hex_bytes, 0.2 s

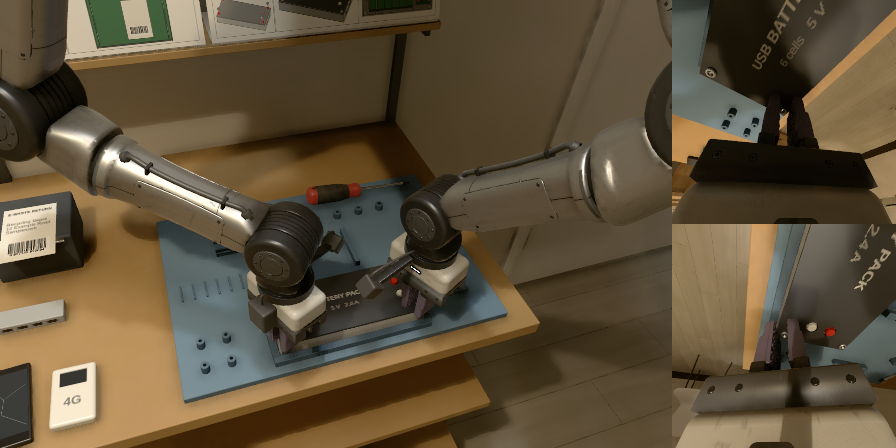R 147 628 499, 0 100 0, -71 0 70, 13. L -38 627 436, 0 100 0, 69 0 -72, 13. Base. Camera 688, 3 69 72, 100 -4 0

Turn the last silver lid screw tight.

7F77FE7ED8017FD624C1C8008047F280080063AC10800800800
